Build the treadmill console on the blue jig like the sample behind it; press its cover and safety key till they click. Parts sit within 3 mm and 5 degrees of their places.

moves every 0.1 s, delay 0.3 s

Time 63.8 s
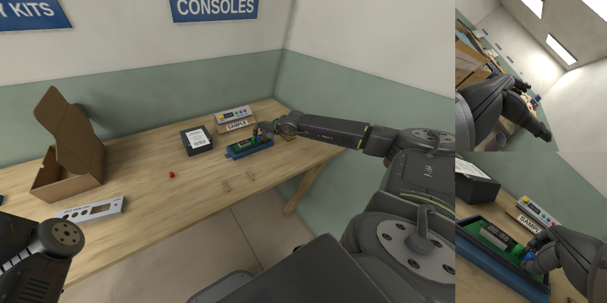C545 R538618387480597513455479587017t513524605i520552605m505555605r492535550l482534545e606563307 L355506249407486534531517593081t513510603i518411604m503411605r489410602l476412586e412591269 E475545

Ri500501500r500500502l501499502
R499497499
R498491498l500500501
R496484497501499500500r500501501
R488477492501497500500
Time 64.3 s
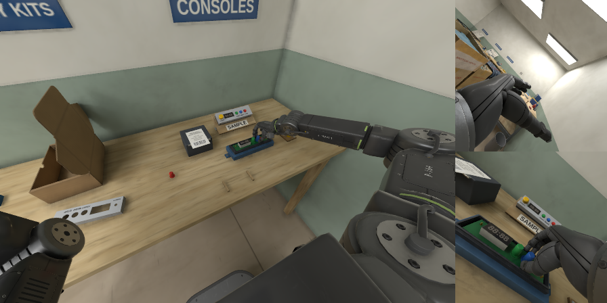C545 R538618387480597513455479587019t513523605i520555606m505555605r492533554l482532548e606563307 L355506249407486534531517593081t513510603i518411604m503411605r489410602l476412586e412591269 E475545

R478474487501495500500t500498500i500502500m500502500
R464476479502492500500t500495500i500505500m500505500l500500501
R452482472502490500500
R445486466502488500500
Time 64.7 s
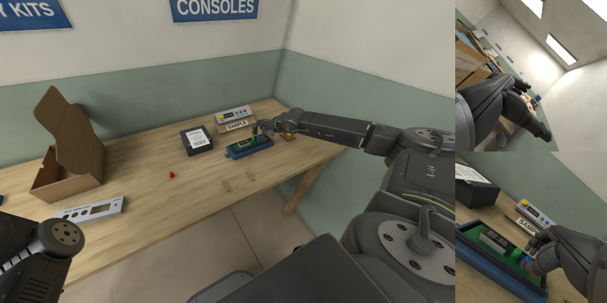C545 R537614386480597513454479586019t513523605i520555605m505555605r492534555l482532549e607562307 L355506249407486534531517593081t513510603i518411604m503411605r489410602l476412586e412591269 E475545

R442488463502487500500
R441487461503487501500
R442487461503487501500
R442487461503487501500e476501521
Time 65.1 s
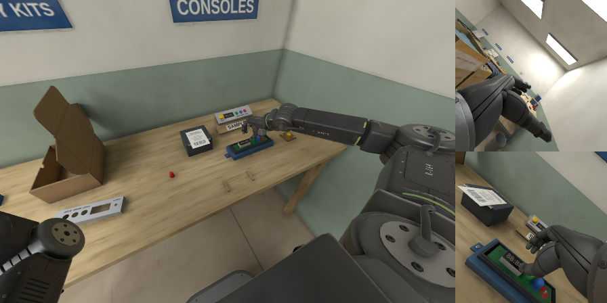C545 R523607379479597513446477581029t513519605i520560605m505560605r492534555l482532550e605562309 L355506249407486534531517593081t513510603i518411604m503411605r489410602l476412586e412591269 E475545

R441487462502487501500
R440489464502487501500
R439492466502487501500
R437497469503487501500
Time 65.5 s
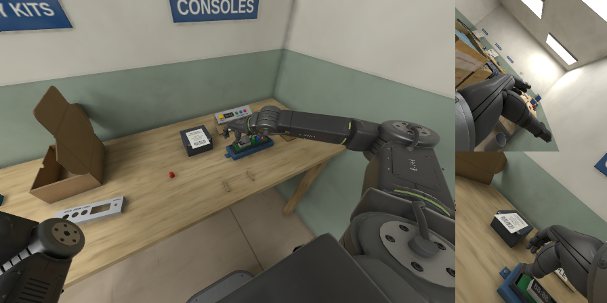C545 R503603366477596513435475571029t513519604i520560605m505560605r492534555l482532550e598563315 L355506249407486534531517593081t513510603i518411604m503411605r489410602l476412586e412591269 E475545

R437503472503487501500
R437512474502487501500
R440520477502487502500
R445529480502487502500e451517513
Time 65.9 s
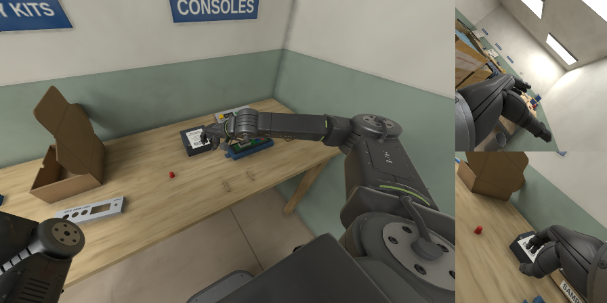C545 R483601355474596512425473560029t513519604i520560605m505560605r492534555l482532550e586564324 L355506249407486534531517593081t513510603i518411604m503411605r489410602l476412586e412591269 E475545

R451534483502488502500
R461533486502490501500
R472528490502492501500
R484519494
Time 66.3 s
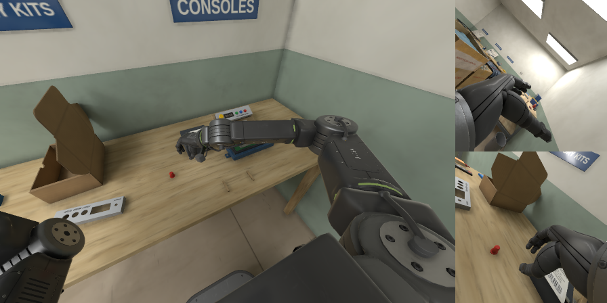C545 R463606348472595510417470548029t513519604i520560605m505560605r492534555l482532550e570569330 L355507249407486534531517593081t513510603i518411604m503411605r489410602l476412586e412591269 E475545

hold
R498504499
hold
R500500499
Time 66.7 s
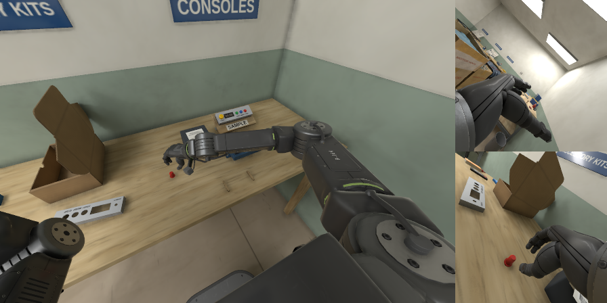C545 R452616344470595509413469538029t513519604i520560605m505560605r492534555l482532550e560574331 L355506249407486534531517593081t513510603i518411604m503411605r489410602l476412586e412591269 E475545

hold
hold
hold
hold
hold
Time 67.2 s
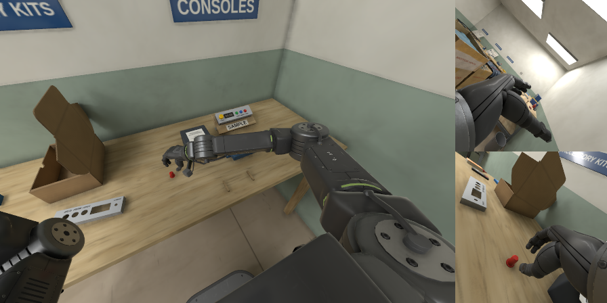C545 R451617344470595509413468538029t513519604i520560605m505560605r492534555l482532550e560575331 L355506249407486534531517593081t513510603i518411604m503411605r489410602l476412586e412591269 E475545

hold
R499503498
R496508496
R493515495
R491520494t500504500i500498500m500497500
R493520495t500506500i500492500m500495500
R495518496i500490500m500495500
R498512498t500505500i500495500m500495500
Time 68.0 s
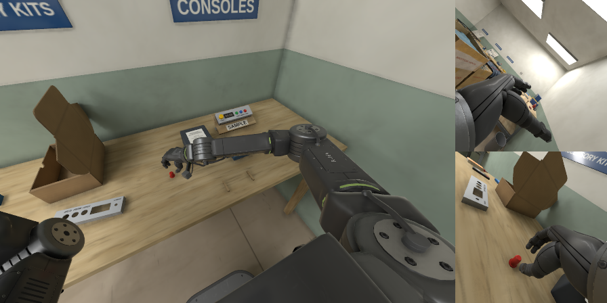C545 R450619343470595509413468538029t513519604i520560605m505560605r492534555l482532550e558577331 L355506249407486534531517593081t513510603i518411604m503411605r489410602l476412586e412591269 E475545

R500507499t500504500i500496500m500495500
Rt500502500i500499500m500498500
Rt500504499i499496499m500498499l500501499
Rt500507498i499496499m500497498r500500497l501500498
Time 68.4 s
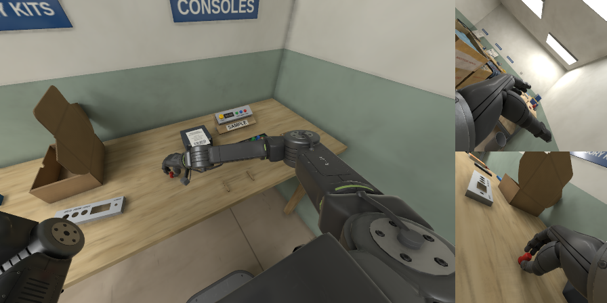C545 R448626342470595509413469538016t513525605i520552605m505555605r492534555l482532550e556581330 L355506249407486534531517593081t513510603i518411604m503411605r489410602l476412586e412591269 E475545

Rt500505498l501500498
Rl501500498
Rr500500498l500500498
Rt500505499r500500498l500500498
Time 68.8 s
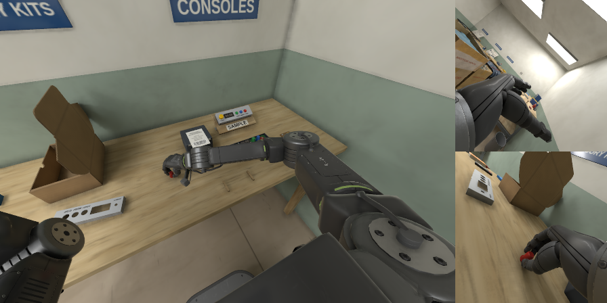C545 R447626342470595509413468538011t513527604i520550605m505552605r492534555l482533549e556581330 L355506249407486534531517593081t513510603i518411604m503411605r489410602l476412586e412591269 E475545

Rm500498500r500500498l500500498
R501497499
R501492499i500497499r500501498l500501499
R506484500t501506498m500497499l500501499
R515476501i500496499
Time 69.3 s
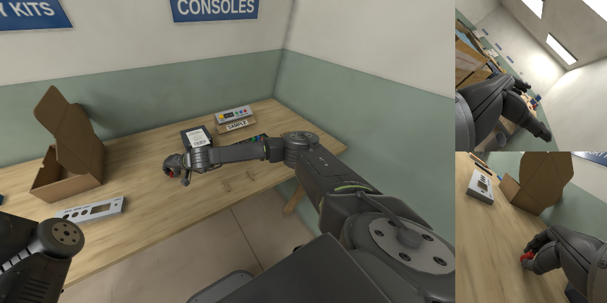C545 R447626342470595509413468538011t513527604i520550605m505552605r492534551l482533546e556581330 L355506249407486534531517593081t513510603i518411604m503411605r489410602l476412586e412591269 E475545

R528472503r499501499l500501499
R543473505500501500500
R554476509500503500500
R561481513499506500500
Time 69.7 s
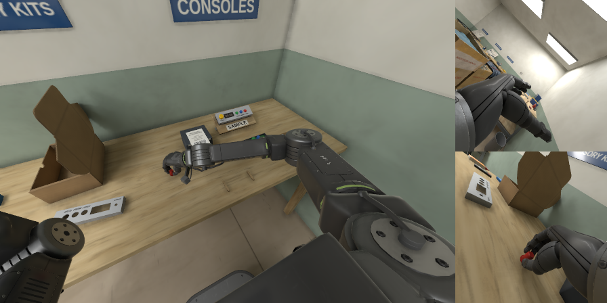C545 R449622342469595509413468538010t513528604i520549605m505552605r492535549l482534545e558579330 L355506249407486534531517593081t513510603i518411604m503411605r489410602l476412586e412591269 E475545

R564484516499509500500
R564486520499512500500
R563487525499514500500
R562488529499515499500
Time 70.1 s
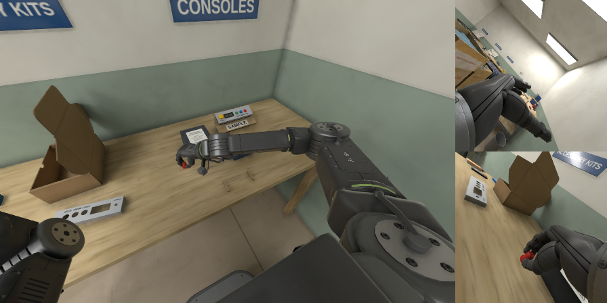C545 R465614345470595510414468540010t513528604i520549605m505551605r491535549l482535544e573572328 L355506249407486534531517593081t513510603i518411604m503411605r489410602l476412586e412591269 E475545

R561489532499515499500
R559489534500515499500
R557490536500515500500
R556491538500515500500
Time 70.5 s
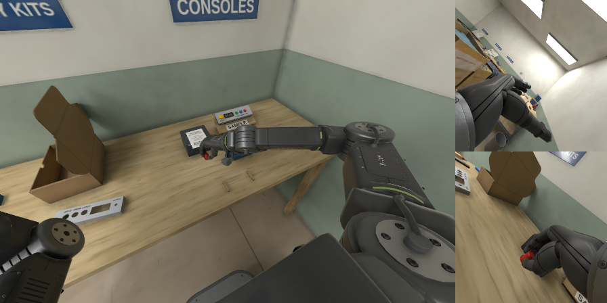C545 R485610353471595514421468553010t513528604i520549605m505551605r491535549l482535544e590568321 L355506249407486534531517593081t513510603i518411604m503411605r489410602l476412586e412591269 E475545

R556492539499515500500
R557493538499514499500
R557495537499515499500
R558497537500515499500
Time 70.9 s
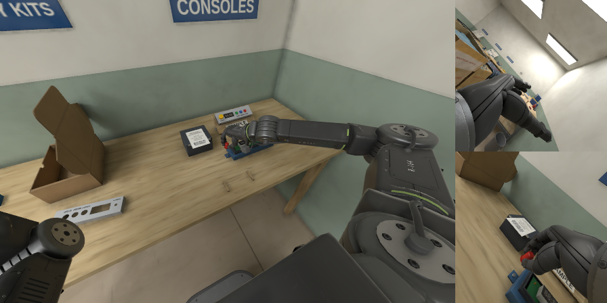C545 R507606367474595518433469567010t513528604i520549605m505551605r491535549l482535544e603563311 L355506249407486534531517593081t513510603i518411604m503411605r489410602l476412586e412591269 E475545

R557500535500515500500
R555505533500514500500
R549511528500512500500
R538518522500509499500
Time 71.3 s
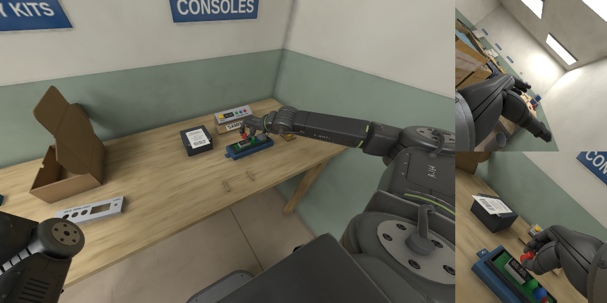C545 R526605380478595521445470578010t513528604i520549605m505551605r491535549l482535544e608561306 L355506249407486534531517593081t513510603i518411604m503411605r489410602l476412586e412591269 E475545

R526521514500506499500
R514520507
R506515502
hold
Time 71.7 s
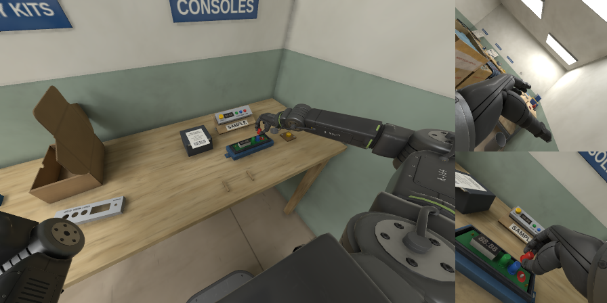C545 R540608389480595523455470584010t513528604i520549605m505551605r491535549l482535544e609561304 L355506249407486534531517593081t513510603i518411604m503411605r489410602l476412586e412591269 E475545

R500503499
hold
hold
hold
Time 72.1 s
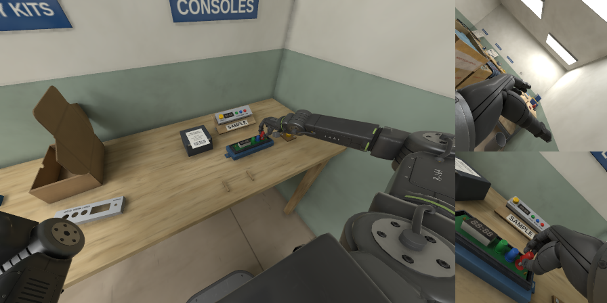C545 R544614391481595523457471585010t513528604i520549605m505551605r491535549l482535544e609562304 L355506249407486534531517593081t513510603i518411604m503411605r489410602l476412586e412591269 E475545

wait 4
R499499498
hold
hold
R499499499
hold
hold
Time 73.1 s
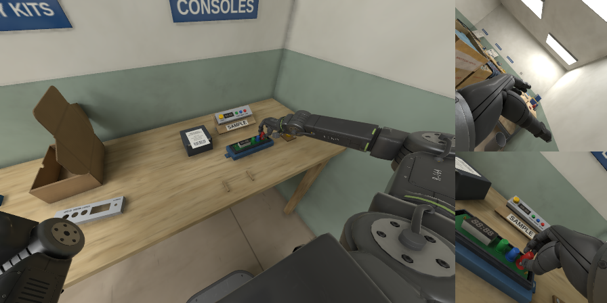C545 R544615390482595523457471585010t513528604i520549605m505551605r491535549l482535544e609563304 L355506249407486534531517593081t513510603i518411604m503411605r489410602l476412586e412591269 E475545

hold
R500500498501500498500
R500501497e499496503
R500503497501500497500e498496503
R500504498e498499502
R499505498
R499505499
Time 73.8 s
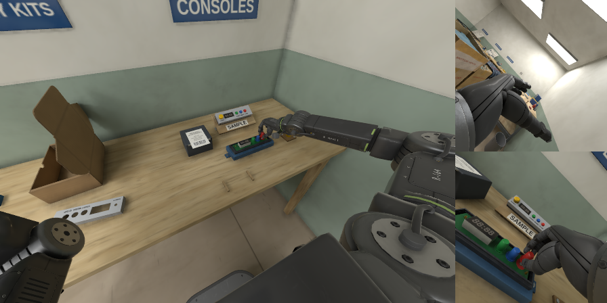C545 R544615390483596524456471585010t513528604i520549605m505551605r491535549l482535544e609562304 L355506249407486534531517593081t513510603i518411604m503411605r489410602l476412586e412591269 E475545

R499504499
R500503499
hold
hold
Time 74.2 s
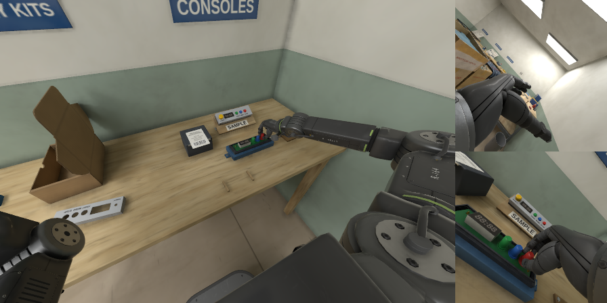C545 R544617390484596524456471585010t513528604i520549605m505551605r491535549l482535544e608562305 L355506249407486534531517593081t513510603i518411604m503411605r489410602l476412586e412591269 E475545

hold
hold
Li501500500r500507501l500501501
Rt502506499i498496499m500497499 Lm501500500r500532497l501517506
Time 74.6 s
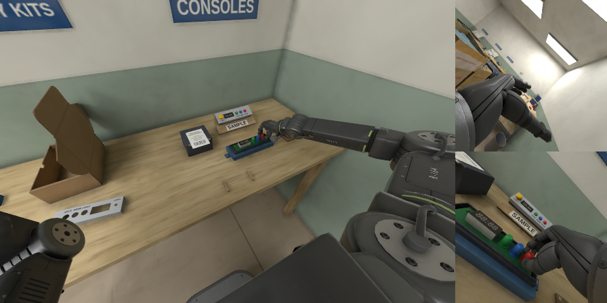C545 R544618390484596524456471585010t513528604i521549605m505551605r491535549l482535544e608562305 L355506249407486534531517593081t513510603i518411604m503411605r489410602l476412586e412591269 E475545

Li502500500m502500500r501553476l505544499
Lr502545460l506552476
Lr501521460l504533460
Ll501510469
Lr500500494l500500488
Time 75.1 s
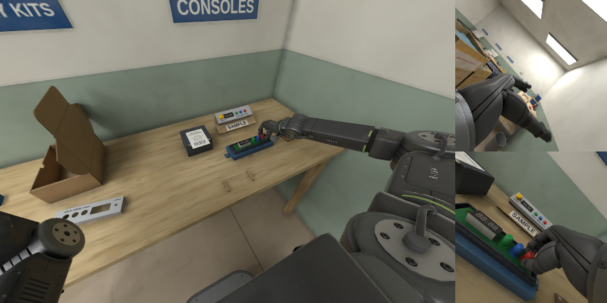C545 R544618390484596524456471585010t514528604i519549605m505551605r491535549l482535544e608563305 L355506249407486534531517593081t513510603i519411604m505411605r491456589l480446590e412591269 E475545

Lr500500498
Lr500500498l501500498
Ll501500498
hold
Rt500506498 Ll500500499
Rt500505498 Ll500500499
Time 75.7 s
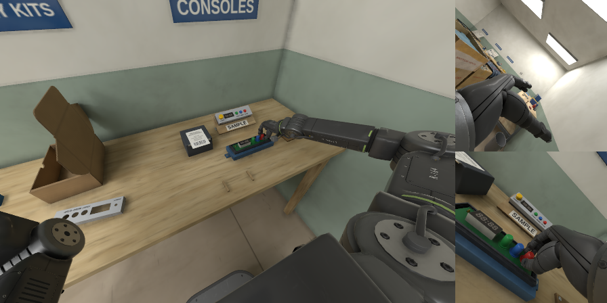C545 R544618390484596524456471585010t514528604i519549605m505551605r491535549l482535544e608562305 L355507249407486534531517593081t513511603i520411604m505411605r491467557l482468552e412591269 E475545

Rt500502500i500498500m500499500 L496504501
Rt501500500i500501500m500501500 L492511505t500498501i500504501m500502500
Rt500499500 L484522511500501499500t500495501i500507501m500505500
Rt500498500i500502500m500502500 L477533516499503498500t500496501m500505500
R499499499t500497500i500503500m500503500 L472544518498506495500t500495501m500505500e503535474
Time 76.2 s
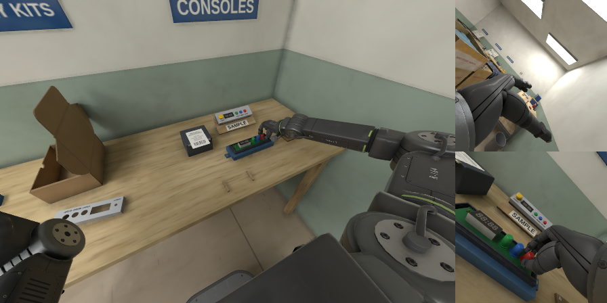C545 R544618390484596524456471585011t513527604i520549606m505552605r491535549l482535544e608563305 L355507249407486534531517593081t513511603i520411604m505411605r491467556l482468551e412592269 E475545

R499497499t500497500i500503500m500503500 L470552518496509493500t500491502i500503501r500500499l500499499e501537468
R499491498m500501500 L471557515494512490500t500499500i500499500m500501500e502536467
R499482496i500503500r500500501l500500501 L474560513493514488500t500495501i500503500m500503500e507533470
R495473490499498501500r500500503 L478562510492516488500t500487501i500507501m500508500r500499498l500500498e511532469
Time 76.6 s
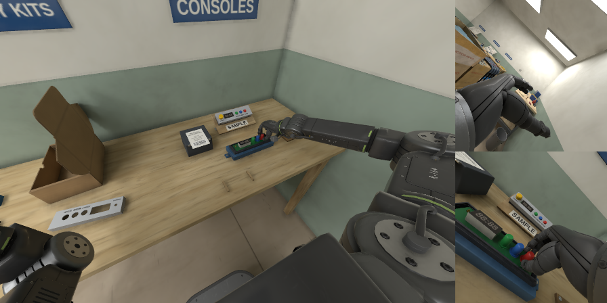C545 R544618390484596524456471585016t513525604i520552606m505554605r491535549l482535544e608563305 L347518255408489538536517592075t513505605i520418605m505417605r491467556l482468551e414600265 E475545

R490466482499495502500l501498503 L482564507492516488500t500502499i500499500m501500500r500500501l501500500e512531467
R481467470498493503500m500501500r500500503l501498503 L485565503491516488500m500497500r500500501e513531463
R473474458497490504500t499500500 L488566500490516488500l500500501e511531454
R467484448497489505500r500500502 L491567496489517489500e507529440
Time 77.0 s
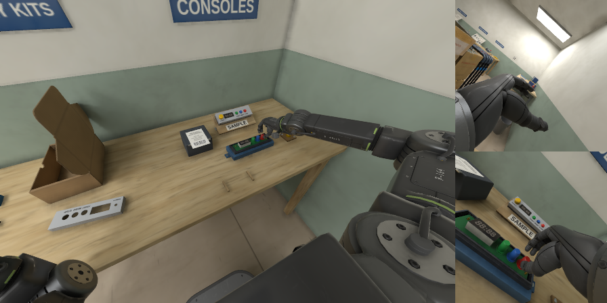C545 R543612389484596524455472585019t513523604i520555606m505555605r491535550l482534545e609561304 L339539260415503552552519583060t513495606i520423606m505422605r491466554l482467549e416611254 E475545

R464491443497488505500l500500502 L493567494489517489500e509527436
R463495441496488505500r500500502 L495567491488517490500e513522438
R464496443496489505500 L497566489488517490500e516518441
R470497452496491504500r500499501l500500501 L499566488488516491500e518514442
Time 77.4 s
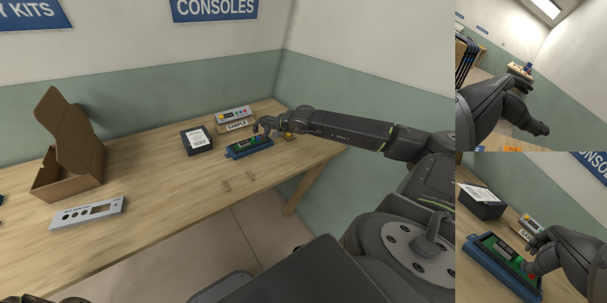C545 R534604375477595519448471580020t512523604i520556606m505556605r491535553l482533548e612559300 L336562262427520566569521570073t513503604i520418606m505418605r491466555l482467550e420622239 E475545

R477498463497493503500 L501566487488516492500
R486499477498495502500 L501564488487516493500
R493499488r500500501 L501561489488515493500
L501550491490513494500
